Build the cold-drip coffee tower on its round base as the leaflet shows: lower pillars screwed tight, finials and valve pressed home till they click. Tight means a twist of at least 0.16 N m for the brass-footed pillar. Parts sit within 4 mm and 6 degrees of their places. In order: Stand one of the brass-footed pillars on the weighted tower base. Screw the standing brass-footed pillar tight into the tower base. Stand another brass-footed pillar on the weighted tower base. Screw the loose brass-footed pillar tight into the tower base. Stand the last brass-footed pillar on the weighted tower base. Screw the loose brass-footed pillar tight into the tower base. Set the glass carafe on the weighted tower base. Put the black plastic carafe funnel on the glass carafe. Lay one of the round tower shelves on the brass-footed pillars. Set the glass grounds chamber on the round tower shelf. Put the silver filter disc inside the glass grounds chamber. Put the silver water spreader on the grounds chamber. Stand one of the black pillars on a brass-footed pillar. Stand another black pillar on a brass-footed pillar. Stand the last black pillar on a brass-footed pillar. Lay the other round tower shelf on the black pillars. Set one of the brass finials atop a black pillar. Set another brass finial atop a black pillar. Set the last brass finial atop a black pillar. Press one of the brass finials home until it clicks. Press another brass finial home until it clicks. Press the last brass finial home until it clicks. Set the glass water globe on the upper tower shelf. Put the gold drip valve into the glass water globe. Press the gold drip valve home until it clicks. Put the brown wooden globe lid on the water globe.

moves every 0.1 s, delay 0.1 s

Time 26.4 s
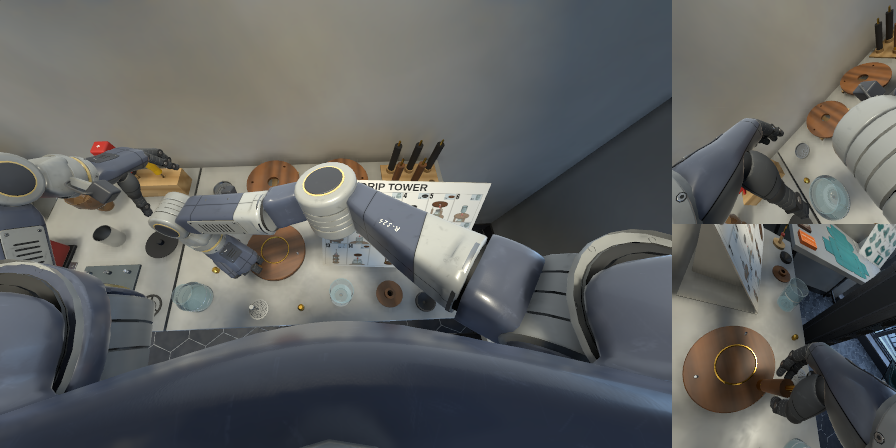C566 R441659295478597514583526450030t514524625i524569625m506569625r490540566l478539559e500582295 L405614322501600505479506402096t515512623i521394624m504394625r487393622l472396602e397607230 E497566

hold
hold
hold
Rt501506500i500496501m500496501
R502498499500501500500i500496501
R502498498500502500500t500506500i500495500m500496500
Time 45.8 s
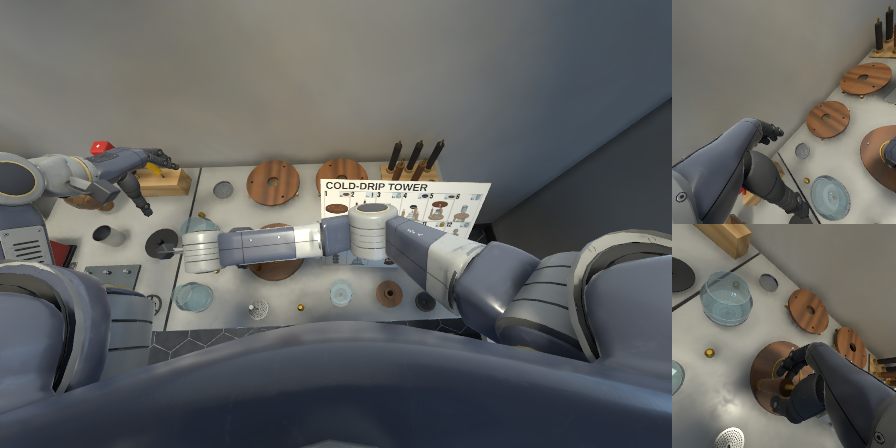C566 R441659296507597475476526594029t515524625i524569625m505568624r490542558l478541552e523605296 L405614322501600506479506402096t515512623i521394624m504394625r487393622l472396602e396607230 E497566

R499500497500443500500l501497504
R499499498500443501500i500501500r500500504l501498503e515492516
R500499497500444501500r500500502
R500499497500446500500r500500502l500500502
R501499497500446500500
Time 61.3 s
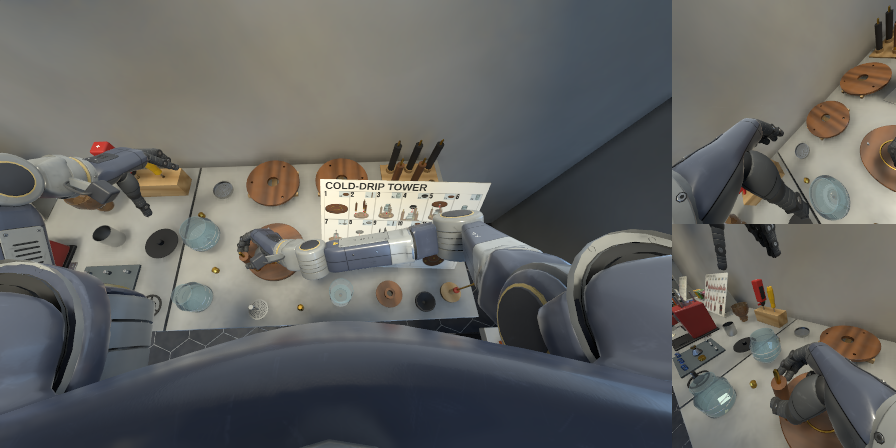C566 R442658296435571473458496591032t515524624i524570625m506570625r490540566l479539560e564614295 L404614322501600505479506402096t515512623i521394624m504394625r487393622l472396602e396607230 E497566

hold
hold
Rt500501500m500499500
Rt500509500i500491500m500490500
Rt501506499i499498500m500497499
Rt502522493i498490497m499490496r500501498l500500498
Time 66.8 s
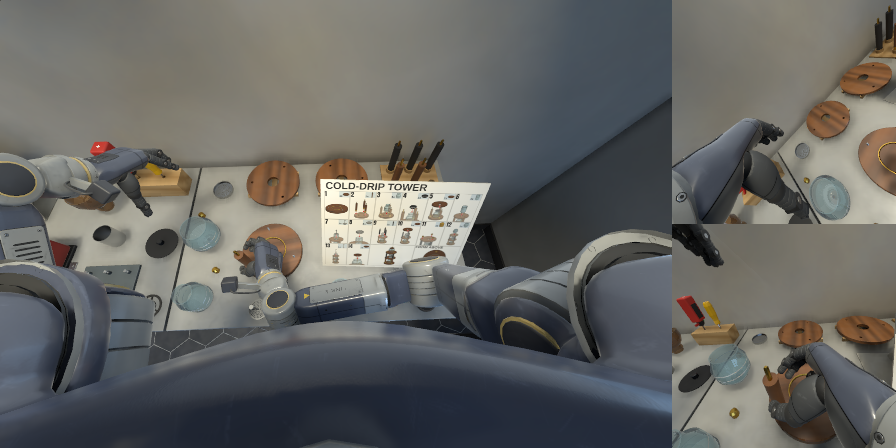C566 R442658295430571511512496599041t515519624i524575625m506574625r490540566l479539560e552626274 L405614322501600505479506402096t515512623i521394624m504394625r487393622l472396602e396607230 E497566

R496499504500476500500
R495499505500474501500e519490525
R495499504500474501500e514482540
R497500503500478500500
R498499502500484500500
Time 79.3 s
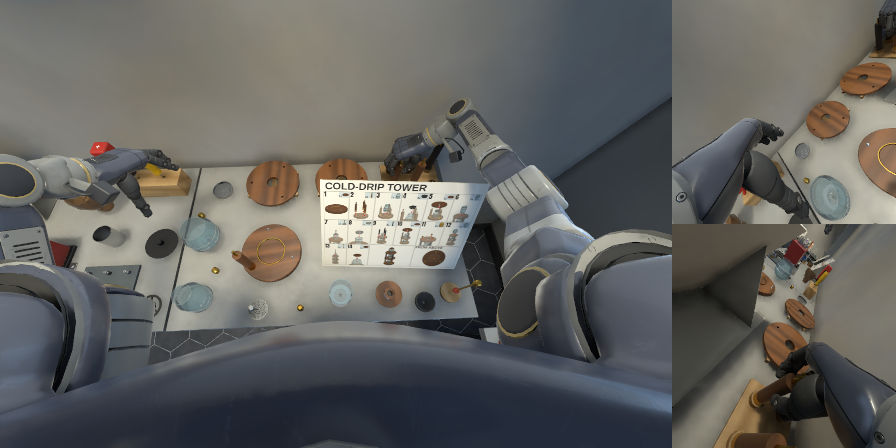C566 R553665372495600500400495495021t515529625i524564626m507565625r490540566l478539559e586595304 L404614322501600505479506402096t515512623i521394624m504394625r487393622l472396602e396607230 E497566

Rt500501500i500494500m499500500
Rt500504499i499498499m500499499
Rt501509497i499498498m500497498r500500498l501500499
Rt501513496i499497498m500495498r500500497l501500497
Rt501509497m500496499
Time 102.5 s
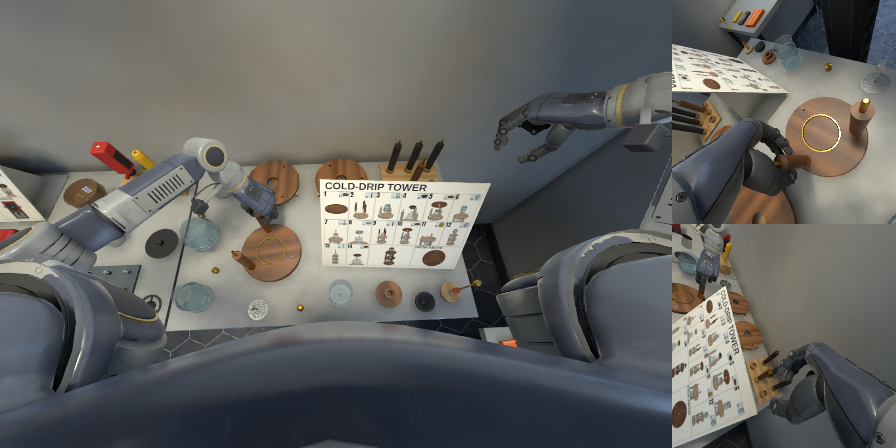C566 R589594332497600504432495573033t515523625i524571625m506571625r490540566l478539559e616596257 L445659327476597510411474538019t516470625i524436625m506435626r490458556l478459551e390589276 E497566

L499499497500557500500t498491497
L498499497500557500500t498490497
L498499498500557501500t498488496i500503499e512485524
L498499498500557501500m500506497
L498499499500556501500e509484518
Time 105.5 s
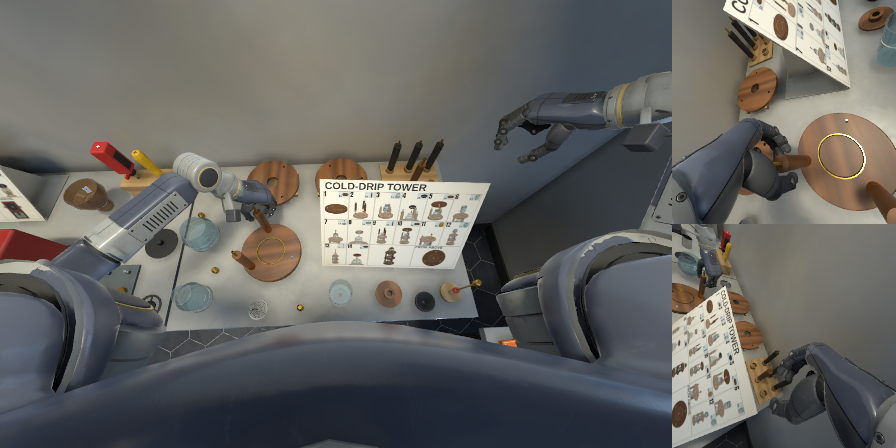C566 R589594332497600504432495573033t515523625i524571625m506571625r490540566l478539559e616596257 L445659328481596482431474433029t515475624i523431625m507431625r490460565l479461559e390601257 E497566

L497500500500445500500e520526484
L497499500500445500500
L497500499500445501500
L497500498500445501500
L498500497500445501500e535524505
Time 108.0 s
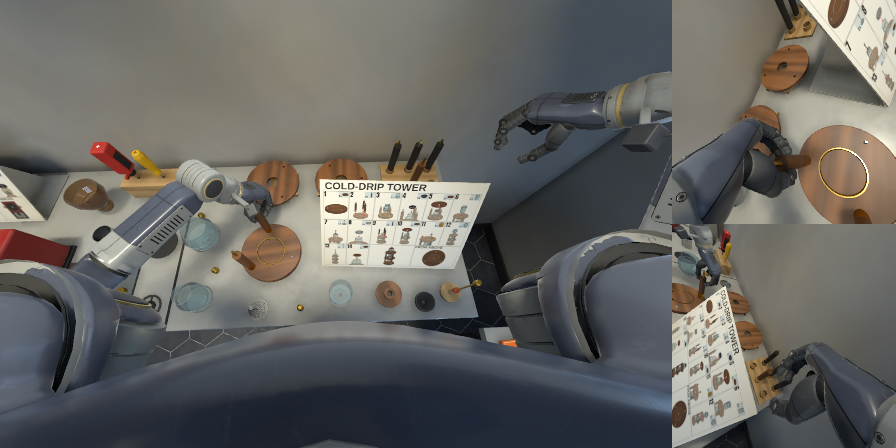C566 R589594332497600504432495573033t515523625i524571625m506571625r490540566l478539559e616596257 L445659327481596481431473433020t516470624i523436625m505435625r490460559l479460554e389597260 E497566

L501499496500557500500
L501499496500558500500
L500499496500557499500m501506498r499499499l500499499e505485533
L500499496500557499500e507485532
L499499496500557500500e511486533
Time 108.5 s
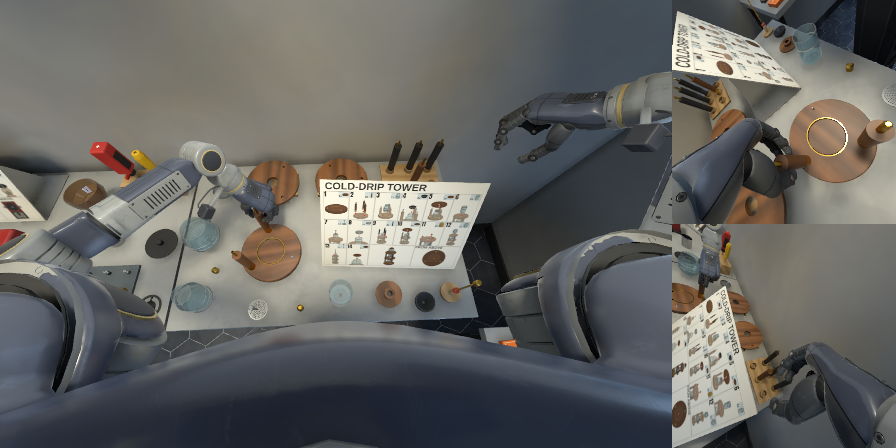C566 R589594332497600504432495573033t515523625i524571625m506571625r490540566l478539559e616596257 L445659327475597508408474528020t516471624i523436625m506436625r490459557l479459552e389588276 E497566

L499499496500557500500t499490497r500499499l500499499e512486531
L498499497500557500500e513486529
L498499497500557500500
L498499498500557501500e512485524
L498499498500557501500
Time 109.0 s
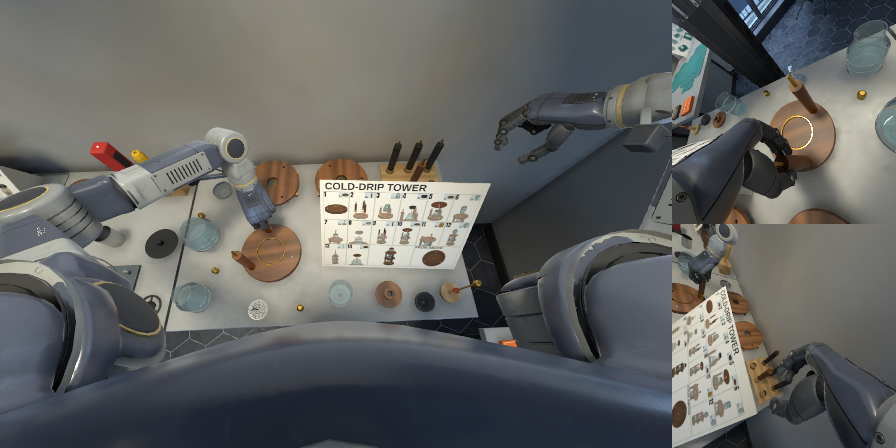C566 R589594332497600504432495573033t515523625i524571625m506571625r490540566l478539559e616596257 L445659326495597525481474595020t516472624i523437625m506436625r490458556l478458551e395581290 E497566

L498499499500555500500e509483518
L498499499500548500500
L498499499500538500500
L499499499500521500500
L500499498501507500500
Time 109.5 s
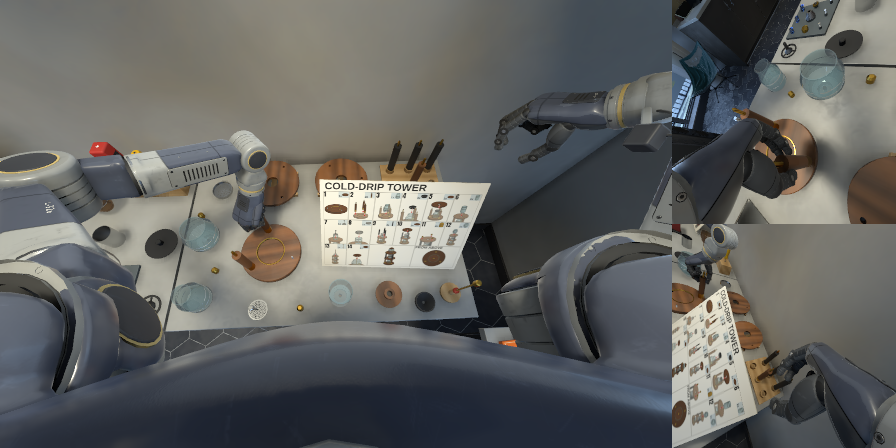C566 R589594332497600504432495573033t515523625i524571625m506571625r490540566l478539559e616596257 L445659327515597520556475579020t516471624i523437625m507436625r490458556l478458551e398575296 E497566

hold
hold
L500499498500499500500t498492498i500502500m500503499r500499500
L500499498500497500500t499497500i500501500m500501500
L500499498501493500500t500501500i500499500m500499500r500501500
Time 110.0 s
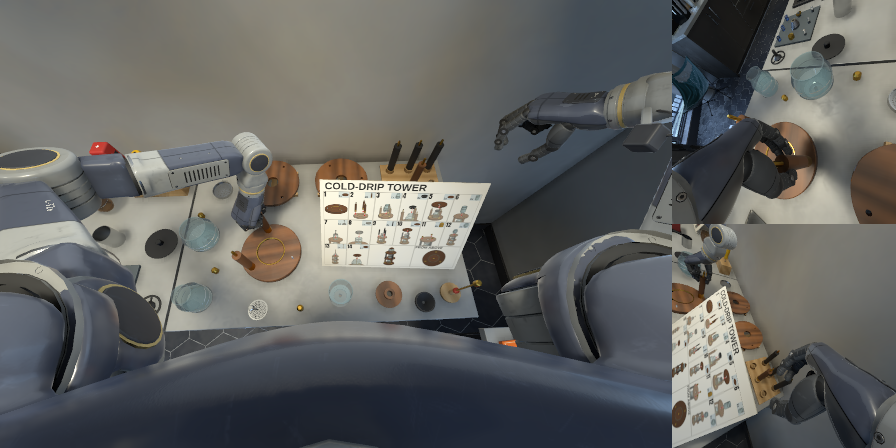C566 R589594332497600504432495573033t515523625i524571625m506571625r490540566l478539559e616596257 L445659327516597519561475575020t516471624i523436625m507436625r490458556l478458551e398574296 E497566

L500499498501487499500t500502500i500498500m500498500r500501500
L501499498501470499500t500503500i500497500m500497500e497508494
L502500498501453500500m500497500
L502500499500446500500e494515486
L501500500500445500500i500499500m500498500r500500502l500501501
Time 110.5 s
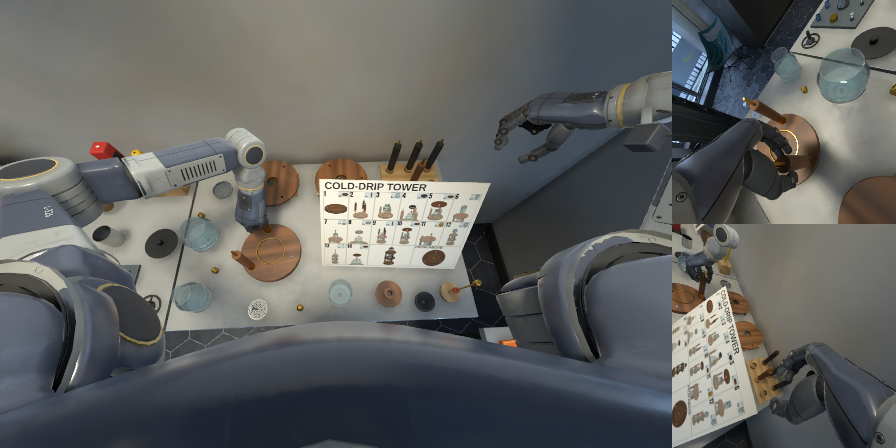C566 R589594332497600504432495573033t515523625i524571625m506571625r490540566l478539559e616596257 L445659326506597525524474594026t516475624i524433625m507433625r490458556l478458551e397578294 E497566

L502500500500445500500m500498500l500501502e490514480
L502500499501446500500i500499500r500501504l500501503
L501499500501446500500t499500500i500498500r500501502l501503504
L501499501500445500500r500501506l501501505e489513473
L501499502500445500500
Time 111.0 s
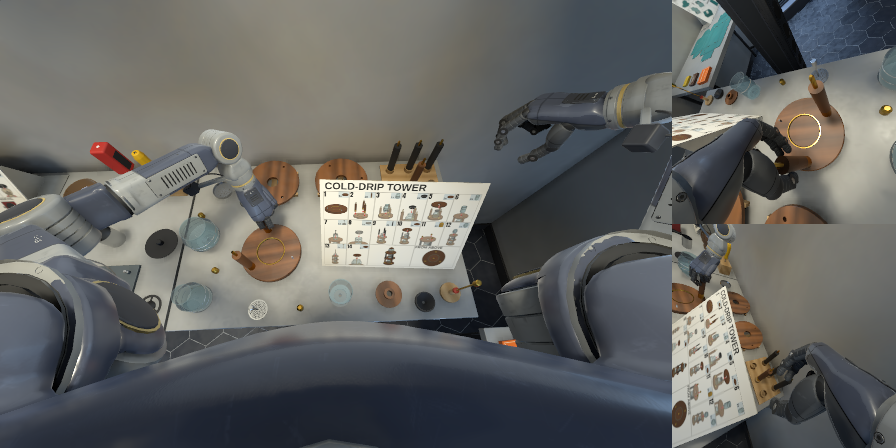C566 R589594332497600504432495573033t515523625i524571625m506571625r490540566l478539559e616596257 L445659327479597516425474561029t516475624i524432625m507431625r490459560l478461555e390588279 E497566

L501499501501446500500l500499503e491511471
L500500501501445500500r500500502l500500502
L499500501500445500500r500500502
L499500501500445500500e499513474
L499499501500445500500
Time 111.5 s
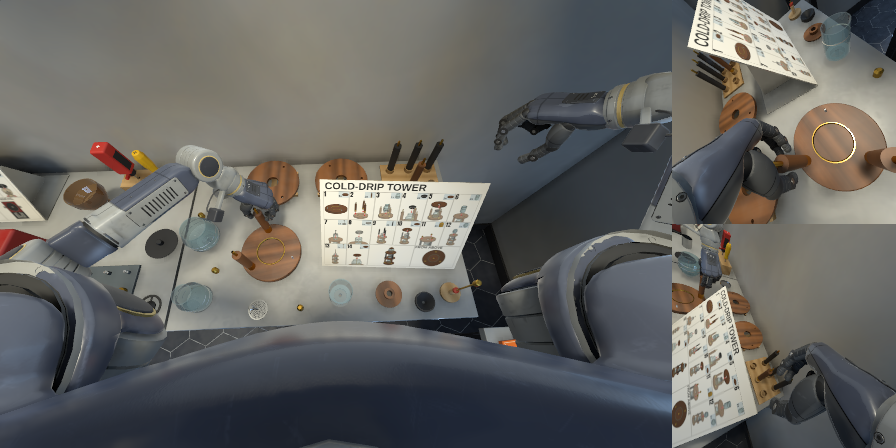C566 R589594332497600504432495573033t515523625i524571625m506571625r490540566l478539559e616596257 L445659327474596493407473476029t515475624i524431625m507431625r490460565l478461559e388593266 E497566

L499499501501446500500l500500501
L498500501501445500500
L498500500500445500500
L498499499500445500500
L497499499500445501500e529529494
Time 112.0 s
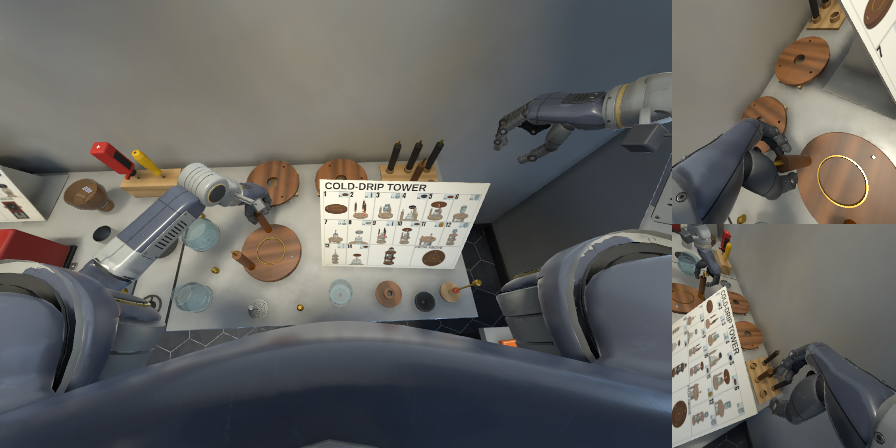C566 R589594332497600504432495573033t515523625i524571625m506571625r490540566l478539559e616596257 L445659328496597474482474405029t515475624i524431625m507431625r490460566l478461560e397609253 E497566

L497500499500445501500
L497500498500445500500
L497501497499449500500e533521508
L498501496499468501500
L500501497499489501500
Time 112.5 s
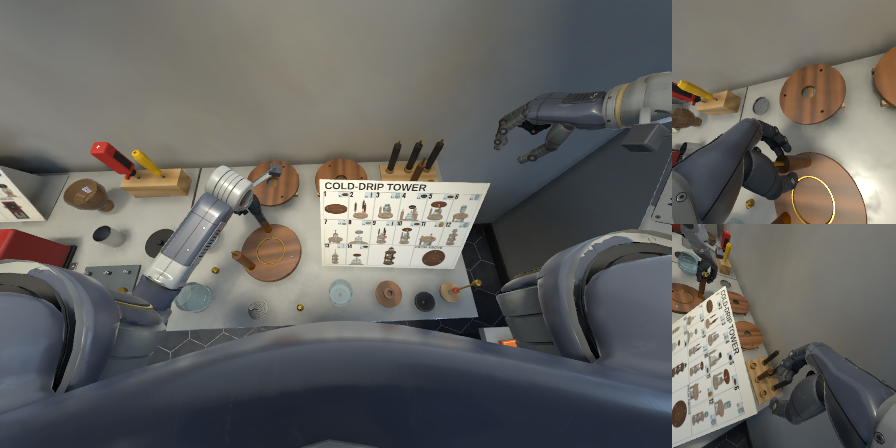C566 R589594332497600504432495573033t515523625i524571625m506571625r490540566l478539559e616596257 L445659328519597482568474432029t515475624i524431625m507431625r490460566l478461560e412621253 E497566

hold
hold
Lt500496500i500503500m500504500
Lt500495500i500504500m500505500
L500500499500502500500t500495500i500504500
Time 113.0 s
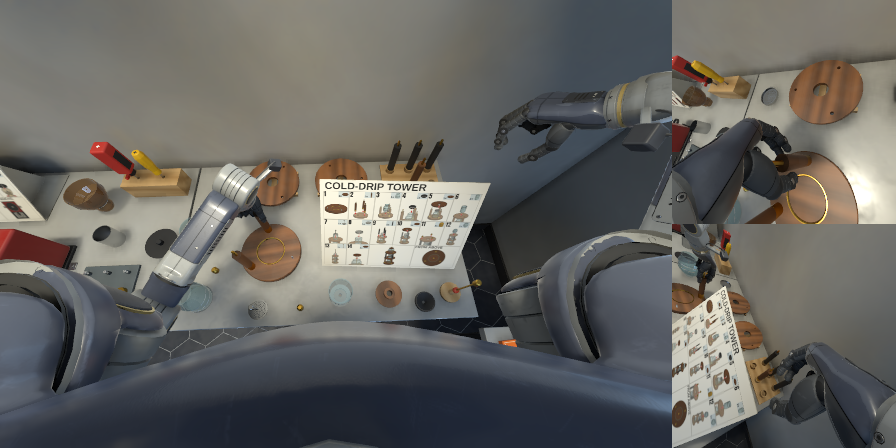C566 R589594332497600504432495573033t515523625i524571625m506571625r490540566l478539559e616596257 L445659327519597482571474435026t515474624i524432625m507433625r490460566l478461560e413621254 E497566

L500500499500503500500t500496500i500504500m500504500
L500500499500506500500t500497499i500501500m500501499
L500500500500512500500t500493498i499502499m499503498r500500498l501500498
L501500500500530500500t501489497i499504499m499505498r500500497e479488497
L501499500500547500500l501500497
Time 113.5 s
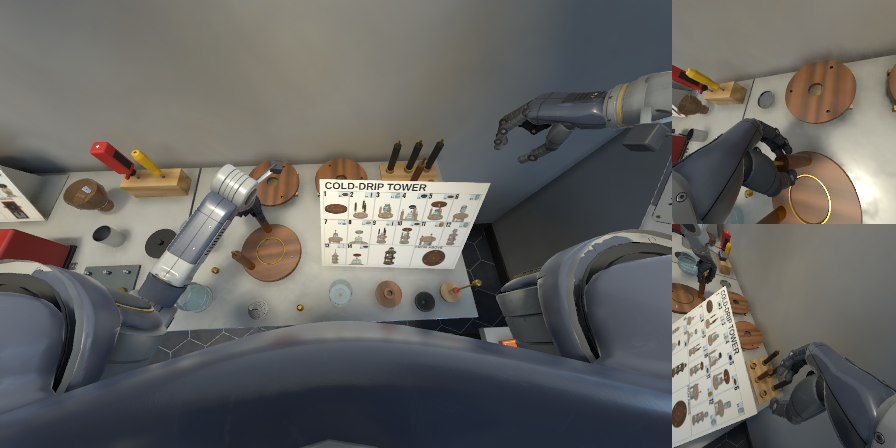C566 R589594332497600504432495573033t515523625i524571625m506571625r490540566l478539559e616596257 L445659328516597479560474424021t516471624i523435625m506435625r490460565l479461559e408618253 E497566

L502499500500555499500t500490497i500504499m500506498r500500497l501500497
L502500500500557499500t499490497r500500497e465469504
L502500499500557499500l500500498
L502499498500557499500r500500497l500500498
L503499497500557499500
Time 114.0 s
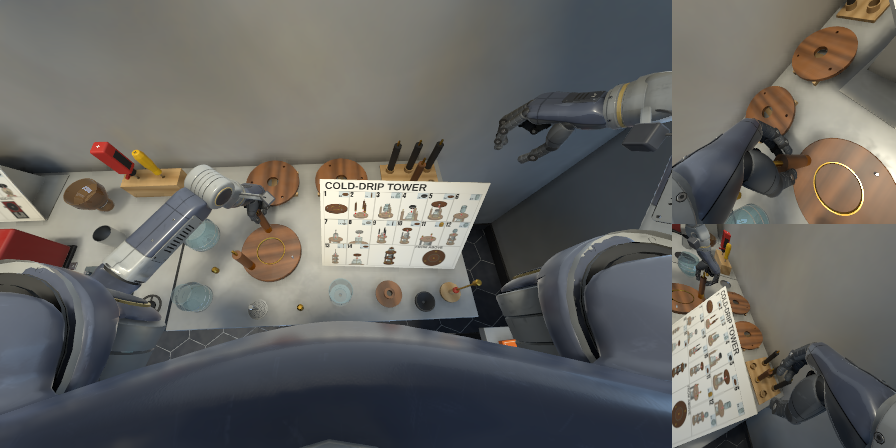C566 R589594332497600504432495573033t515523625i524571625m506571625r490540566l478539559e616596258 L445659328490596475465473410020t516470624i524436625m506435625r490460561l479461555e391602256 E497566

L502499497500557499500r500500497l500499498
L502499497500557499500
L502499497500557499500
L501499496500557500500r499499498l500499498
L501499496500557500500
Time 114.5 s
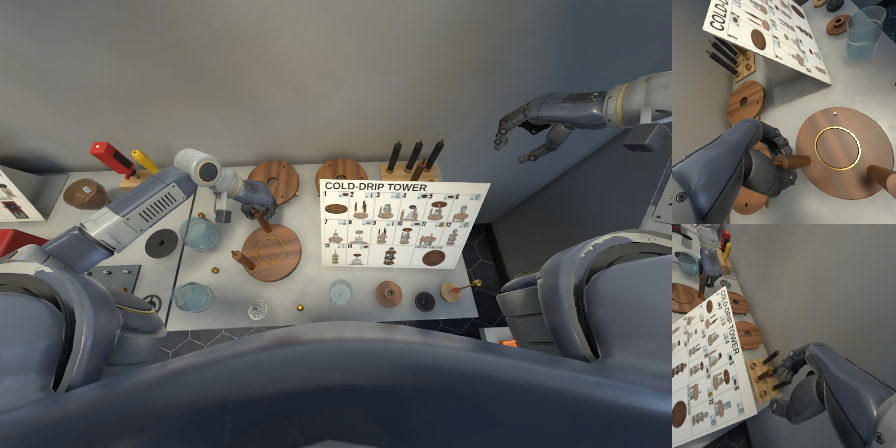C566 R589594332497600504432495573033t515523625i524571625m506571625r490540566l478539559e616596257 L445659327474596496404474488020t516470624i524436625m506435625r491460558l479460553e388590270 E497566

L500499496499557500500t499491498i499502500m501505499e509486533
L500499496499557500500t498493498i500501500m501504499r500498499l500499499e510485532
L499499496500557500500t499491498i500502500e512486531
L499499497500557500500t499491498e513486528
L498499497500557500500t499490497
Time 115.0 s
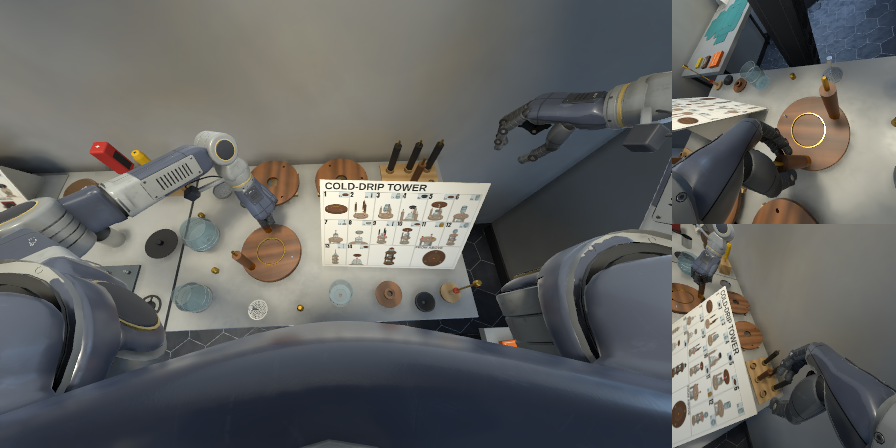C566 R589594332497600504432495573033t515523625i524571625m506571625r490540566l478539559e616596257 L445659327484597521443474578020t515471624i524436625m507436625r490458556l478458551e393583286 E497566

L498499497500557500500t499489497i499502499e513487523
L498499498500557500500t499488497i499503499m500505499
L498499498500556500500e510482519
L498499499500548501500
L498499499500538501500m499505498
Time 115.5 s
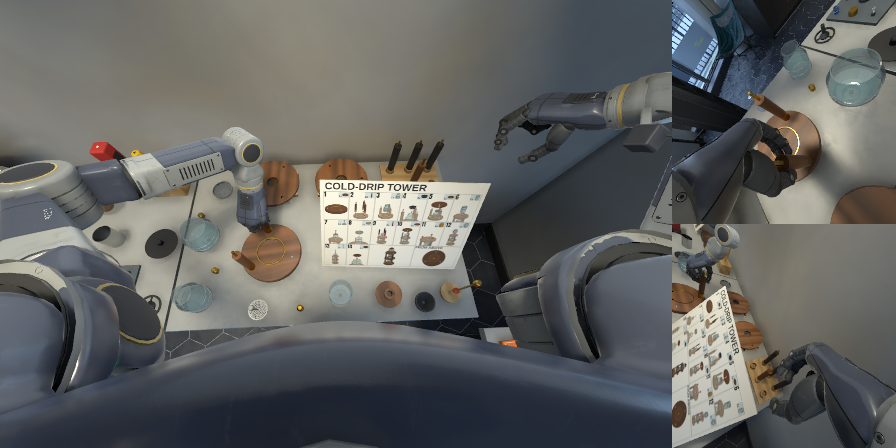C566 R589594332497600504432495573033t515523625i524571625m506571625r490540566l478539559e616596257 L445659327511597523539474588020t516471624i524436625m507436626r490458556l478458551e398575296 E497566

L499499498500522500500
hold
hold
Lt498492497i499503499m500503498
L500499498501497500500t499497500i500501500m500501500
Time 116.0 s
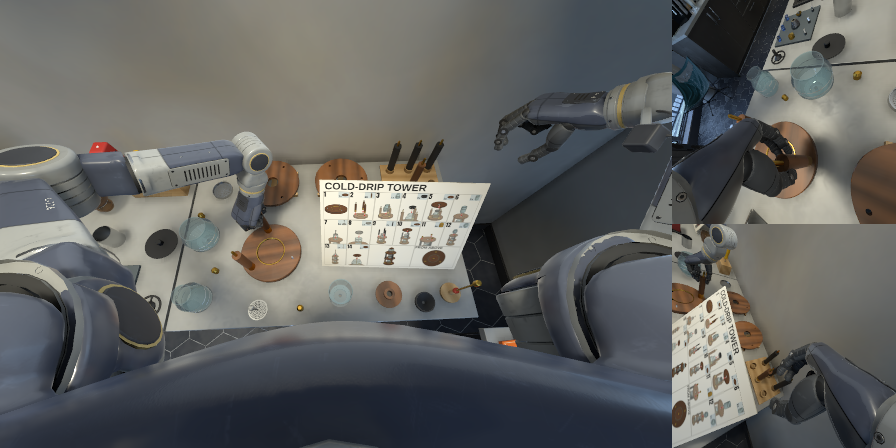C566 R589594332497600504432495573033t515523625i524571625m506571625r490540566l478539559e616596257 L445659327516597519561475575020t516471624i524436625m506436625r490458556l478458551e398573297 E497566

L500499498501493500500t500501500i500499500m500499500
L500499498500487500500t501502500i500498500m500498500
L500500498500470500500t501503500i500497500m500496500
L501500498501454500500t500503500i500496500m500496500e494513489
L501500499501446500500i500498500
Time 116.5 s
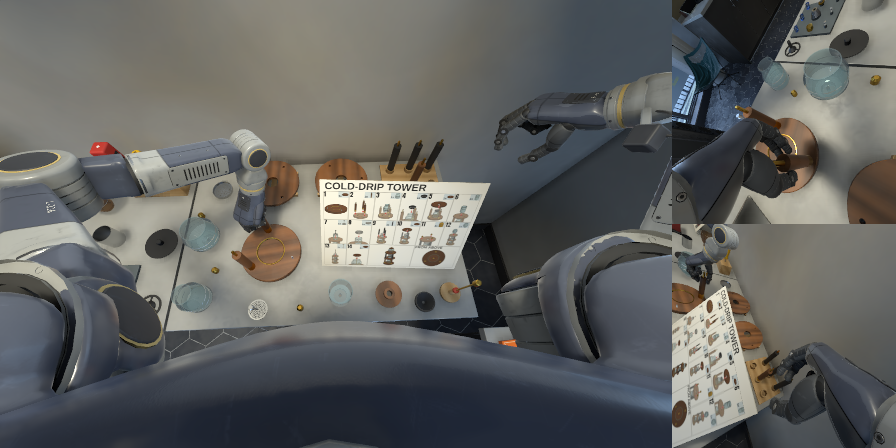C566 R589594332497600504432495573033t515523625i524571625m506571625r490540566l478539559e616596257 L445659327509597524533475591026t516474625i524433625m506433625r490458556l478458551e397577294 E497566

L502500499500445500500e491514483
L502500499500445500500m500499500r500500503l500502503
L501499500501446500500r500501504l500501503
L501499500500446500500r500503505l501502506e489513476
L501500501500445500500r500502505l500500504
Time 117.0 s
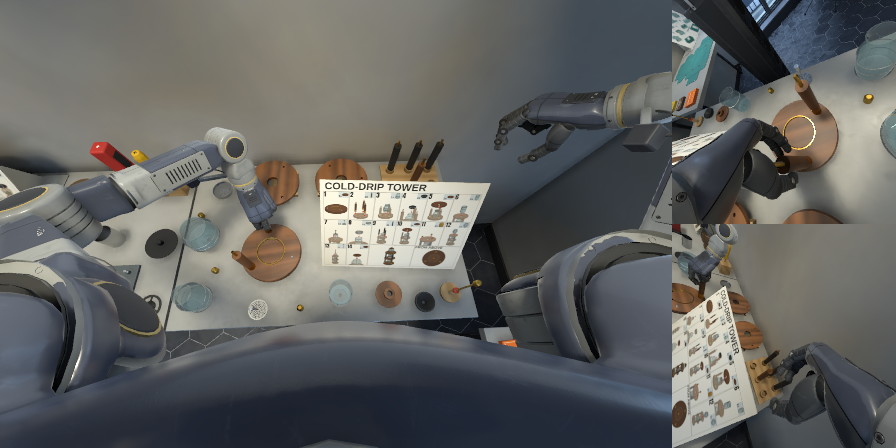C566 R589594332497600504432495573033t515523625i524571625m506571625r490540566l478539559e616596257 L445659327483597520439474575029t516475625i524431625m506431625r490458559l478459553e391585282 E497566

L501500502501445500500i500499500r500500504e489511472
L501499501501445500500r500500504l500500502
L500499501500445500500r500500502
L499500501500446500500r500500502e495511473
L499500501500446500500l501500501
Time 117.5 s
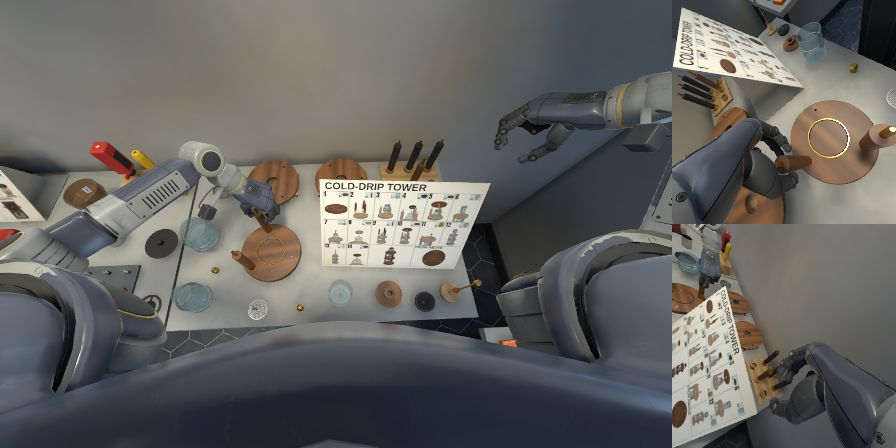C566 R589594332497600504432495573033t515523625i524571625m506571625r490540566l478539559e616596257 L446659327474597496405474485030t516475625i524430625m506431625r490460565l478460558e387592267 E497566

L499499501500445500500r500500501
L499499501500445500500r500500501
L498500500500445500500l500501501
L498500500500445501500
L497499500500445501500
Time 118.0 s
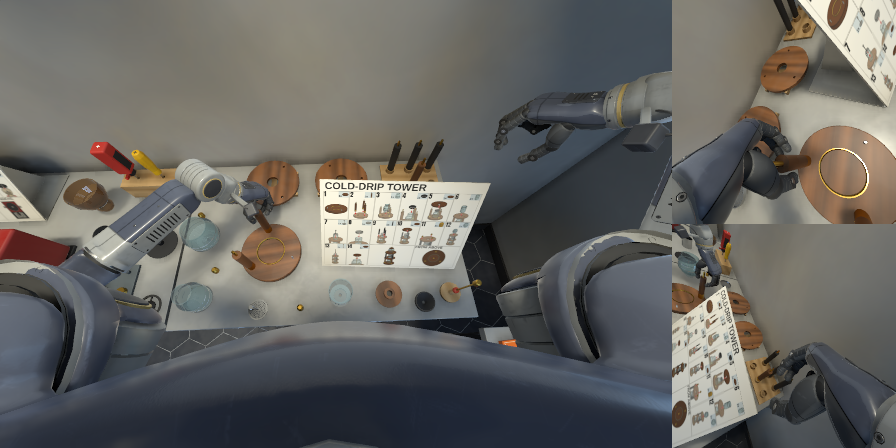C566 R589594332497600504432495573033t515523625i524571625m506571625r490540566l478539559e616596257 L445659327491596475463474411030t516476625i524430625m506431625r490460566l479460559e392604255 E497566

L497500499500445501500
L497500498500445501500e532528499
L498500498500445501500
L498500497500449501500
L498501496499468501500e520512507
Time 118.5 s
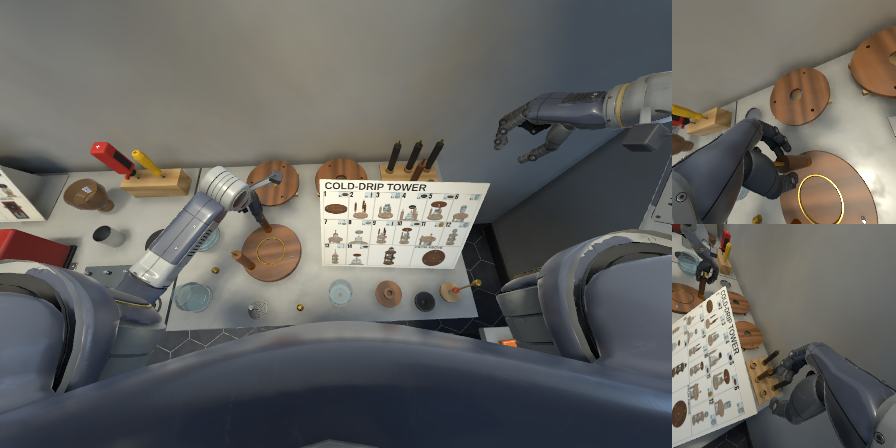C566 R589594332497600504432495573033t515523625i524571625m506571625r490540566l478539559e616596257 L445659328516597480558474422030t516476625i524430625m506431625r490460566l479461559e410619254 E497566

L499501497499488501500
hold
hold
hold
hold
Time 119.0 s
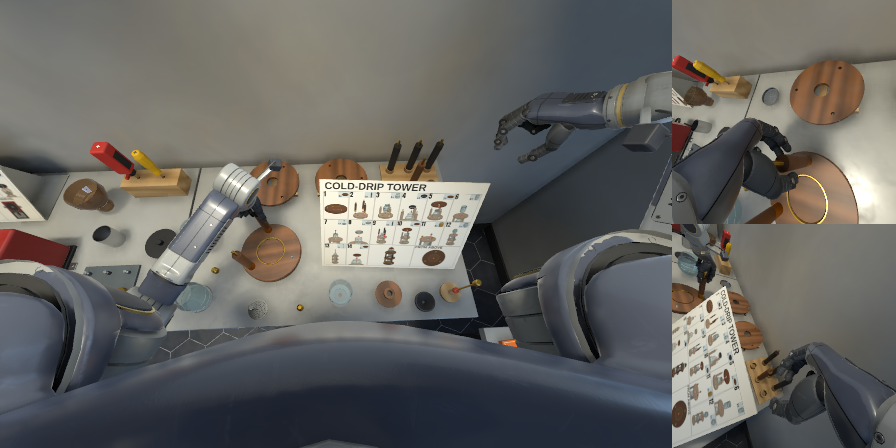C566 R589594332497600504432495573033t515523625i524571625m506571625r490540566l478539559e616596257 L445659327519597483572474435030t516476625i524430625m506431625r490460566l479461559e411620255 E497566

L500500499500501500500t499494500i500505500m500505500
hold
L500500499500502499500m500505500
L500500499500503499500t500498499i500501500m500501500
L500500499500506500500t501494498i500502499m500502499r500500499l500500499
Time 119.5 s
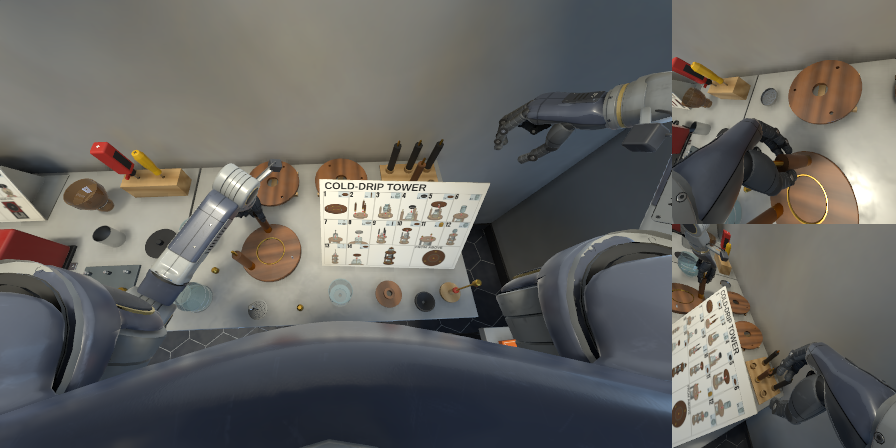C566 R589594332497600504432495573033t515523625i524571625m506571625r490540566l478539559e616596257 L445659327519597482570474433021t515471625i524434625m506435626r490460566l479461559e411619255 E497566

L500500500500512500500t501490497i499504499m500504498r500500497l501500497
L501500500500529500500t501489497i499505499m500505498
L501499501500547500500t500489497m500505498r500500497e468478497
L502499500500556499500r500500497l501500498
L502499499500557499500l501500498
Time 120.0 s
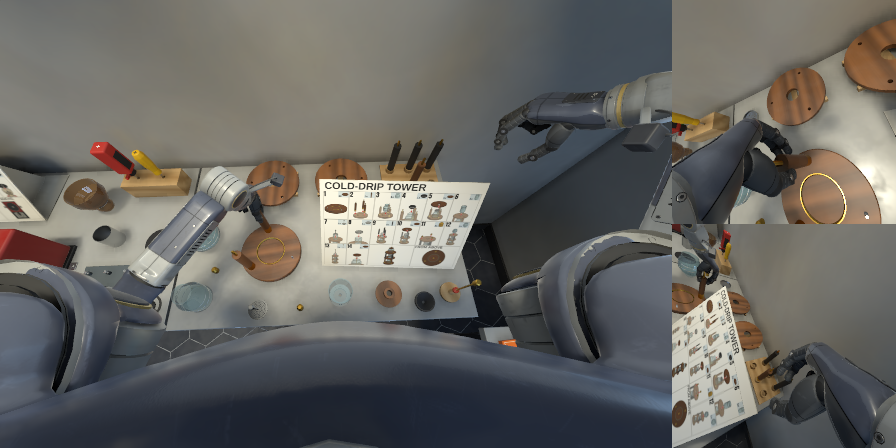C566 R589594332497600504432495573033t515523625i524571625m506571625r490540566l478539559e616596258 L445659328504596474516474405020t515470624i523435625m506435625r490460562l479461556e399611254 E497566

L503499499500557499500r500500497l500500498e469466510
L503499498500557499500r500500497l500500498
L502499498500556499500
L502499497500556499500r500499497l500499498
L502499497500557499500
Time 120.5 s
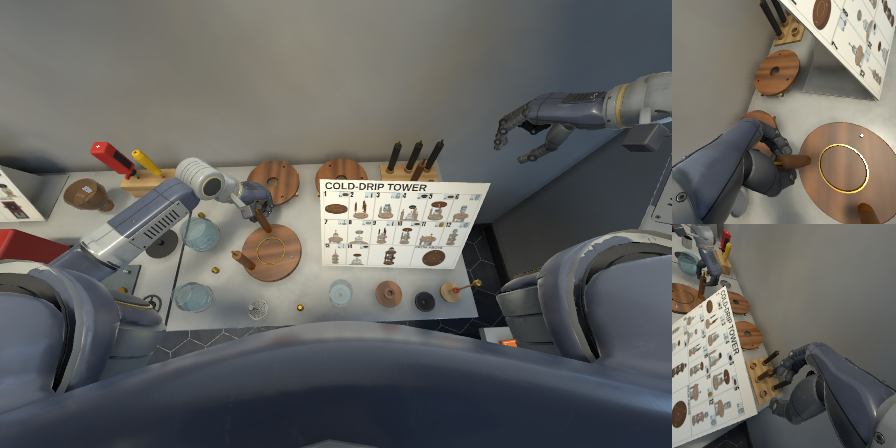C566 R589594332497600504432495573033t515523625i524571625m506571625r490540566l478539559e616596257 L445659327479596483424473440020t515470624i523436625m506435625r491460559l479461553e387594262 E497566

L502499497500557499500
L501499496500557499500r499499499l500499499
L501499496500557499500
L501499496500558500500e509487532
L500499496500558500500t499489497r500499499l500499499e511486533
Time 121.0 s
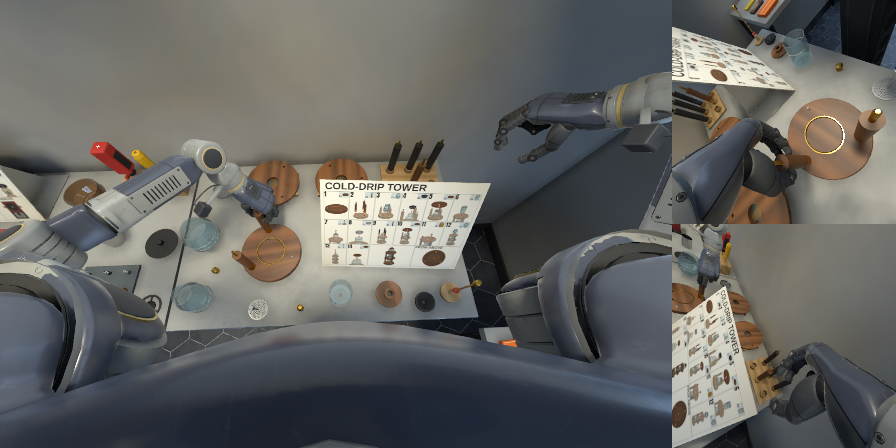C566 R589594332497600504432495573033t515523625i524571625m506571625r490540566l478539559e616596257 L445659327476597510411474538019t516470624i523436625m506436625r490458557l478459552e389586277 E497566

L499499496500557500500e513487531
L499499496500557500500e514487528
L499499497500557500500e514487526
L498499497499557500500
L498499498500557501500e513485522
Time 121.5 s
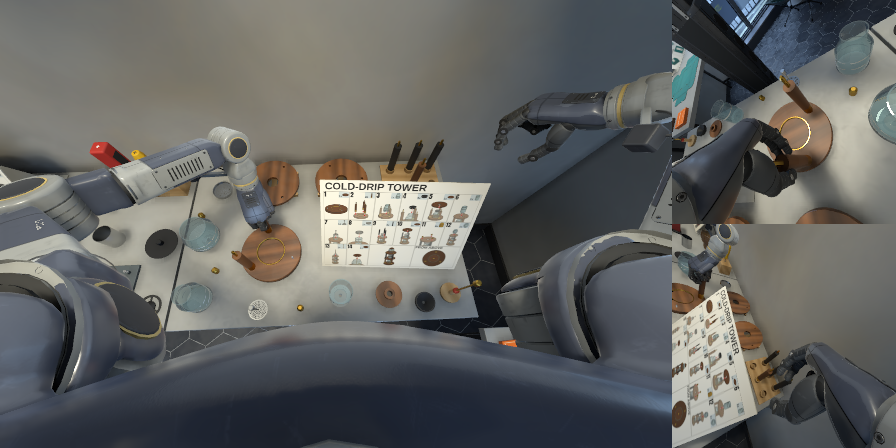C566 R589594332497600504432495573033t515523625i524571625m506571625r490540566l478539559e616596257 L445659327496597525480474595019t516470624i523436625m506436625r490458556l478458551e394580289 E497566

L498499498500556501500
L498499498500549500500
L499499499500538500500
L499499498500521501500e503491506
L500499498500508501500
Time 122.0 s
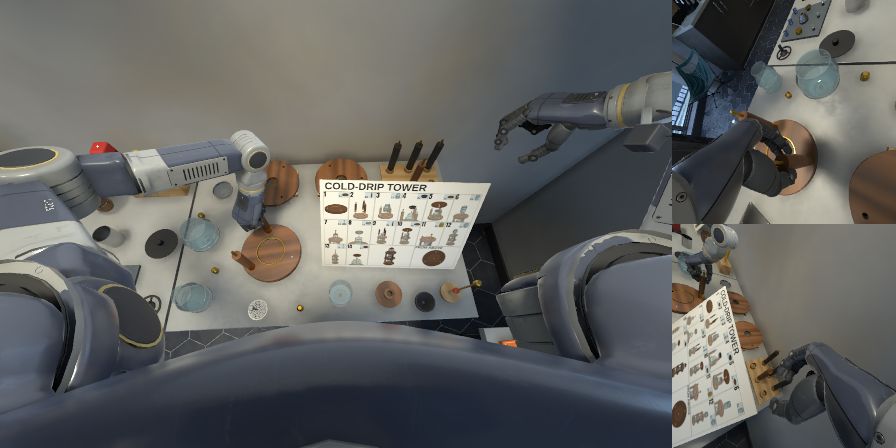C566 R589594332497600504432495573033t515523625i524571625m506571625r490540566l478539559e616596257 L445659327516597519560475576019t516470624i523435625m506435625r490458556l478458551e399573297 E497566

hold
L500499497501500500500
Lt497490497m500504499r500499500
hold
Lt498492498i500503499m500503499
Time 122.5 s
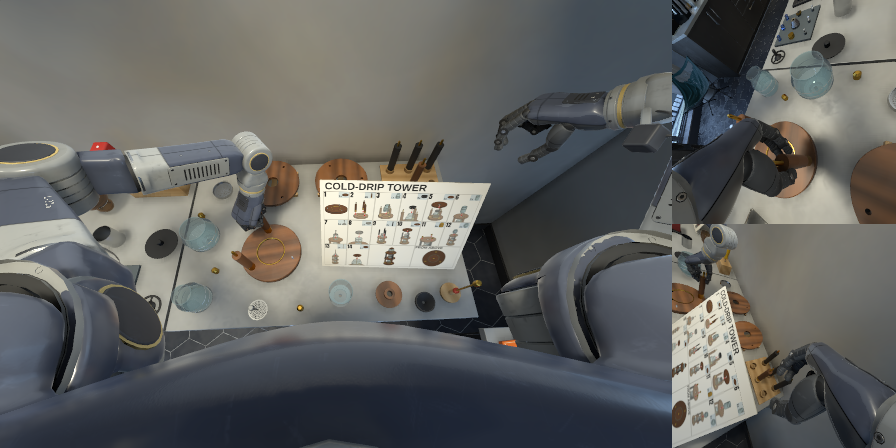C566 R589594332497600504432495573033t515523625i524571625m506571625r490540566l478539559e616596257 L445659327516597519561475575019t516470624i524435625m506435625r490457556l478458551e399572297 E497566

L500499498500499500500t499497500i500501500m500501500
L500499498500497500500t500501500i500499500m500499500r500501500
L500499497501493500500t500502500i500498500m500498500
L500500497501487500500t500503500i500497500m500496500
L500500498500472500500t500503500i500497500m500497500
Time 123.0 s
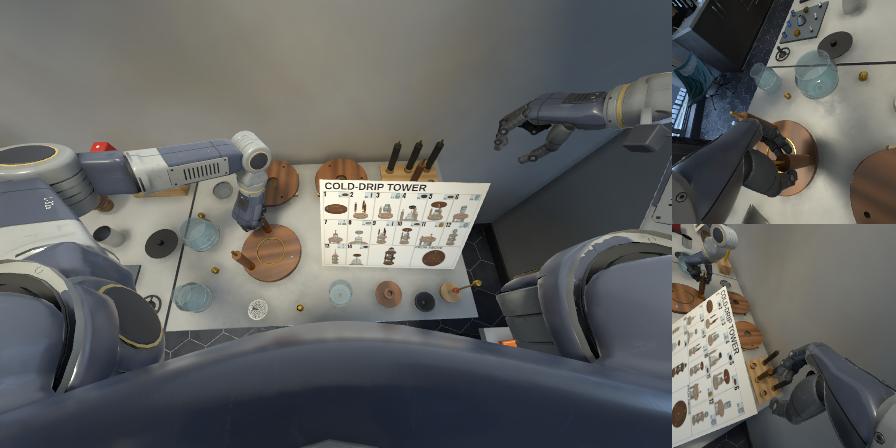C566 R589594332497600504432495573033t515523625i524571625m506571625r490540566l478539559e616596257 L445659327514597521553474581024t516473625i524433625m506433625r490458556l478458551e398574297 E497566

L501500499500457500500e495513490
L501500499500450500500
L501500499500449500500r500501502l500501501e492514485
L501499499500449500500t500501500l501503503
L502499499500449500500m500499500r500501506l501502505e489511480
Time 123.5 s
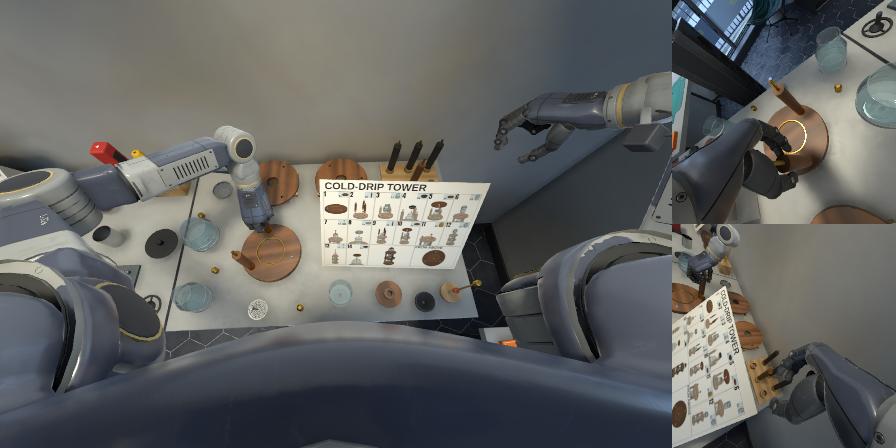C566 R589594332497600504432495573033t515523625i524571625m506571625r490540566l478539559e616596257 L445659327492597524470475592028t516475625i524431626m506432625r490459557l478459552e394581289 E497566

L502499500501449501500r500501504
L501500501500449501500l500500502
L501500501500449500500t499500500r500500502l500500503e489511475
L500499501501453500500r500500502
L500499500501471500500
